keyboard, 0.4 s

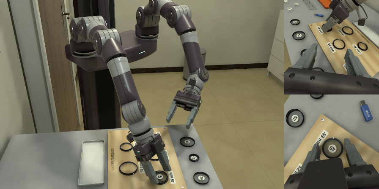R 60 676 703, 39 86 -32, -63 -1 -78, 61. L 135 601 895, -43 48 -76, -87 0 49, 68. Camera 1491, 0 48 88, 100 0 0

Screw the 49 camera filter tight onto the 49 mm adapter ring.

R> w1 q17 x16
